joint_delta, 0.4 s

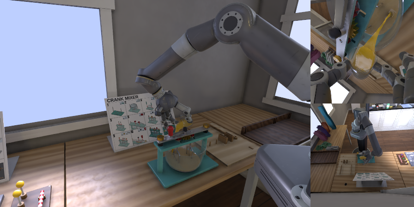R joints -58 47 -1 78 -58 105 -27, 444 375 994, 10 -63 -77, 54 68 -49, 48, tips 0 -38 175, 30 95 176, 0 34 177, -30 94 177. Torso joints 782. Base. Camera -318 446 1342, 94 8 -32, 9 -100 1

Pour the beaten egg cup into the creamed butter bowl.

R439540460474432561528485t500519495i500500500m500475492r500500500 B500500500
